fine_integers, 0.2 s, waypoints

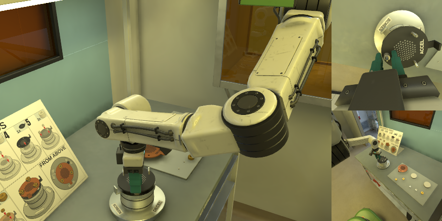R 695 208 110, 0 0 -100, 31 -95 0, 24. Base. Camera 397 835 688, 29 -85 -45, -95 -32 0
69476,20786,10992,-31008,-4923,34,2423,0,0,0

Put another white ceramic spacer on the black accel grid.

69427,20638,12583,-31010,-4922,31,2949,4,-9,-1
